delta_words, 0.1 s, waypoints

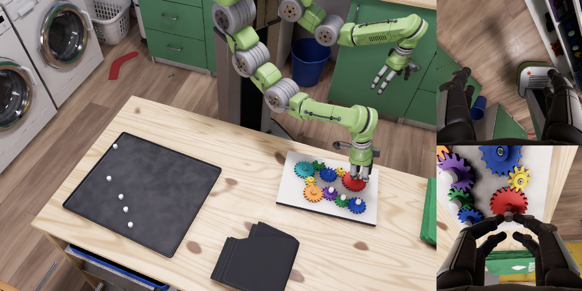R 444 1068 717, 23 97 -11, 43 0 90, 13, tips 18 -15 146, 18 14 146, -18 13 145, -18 -13 146. L 655 1052 1150, 0 100 0, -85 0 -52, 126, tips 18 74 147, 18 -74 147, -18 -74 147, -18 74 147. Base. Camera 1148, -3 78 62, 100 4 0

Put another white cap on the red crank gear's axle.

R right 1 down 1 close 13t500502499i502497499m500500501r500500500 L left 1 tipaway 0 B500500500
